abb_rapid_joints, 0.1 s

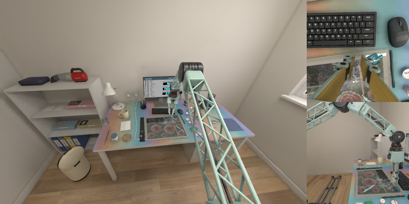R joints 7 65 66 0 48 8, 1016 -119 799, 1 0 -100, -26 -97 0, 20. Torso joints 156. Base. Camera 68 201 1605, 83 -9 -55, -10 -99 0
MoveAbsJ [6.8,65.3,66.2,-0.1,48.1,8.4], vmax, fine, tool0;
g_MoveTo 20.1;
Set_torso [155.9];
Set_base [0.0,0.0,0.0];

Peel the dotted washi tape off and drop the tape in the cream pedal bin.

MoveAbsJ [5.4,63.1,68.5,-0.1,48.3,8.8], vmax, fine, tool0;
g_MoveTo 26.1;
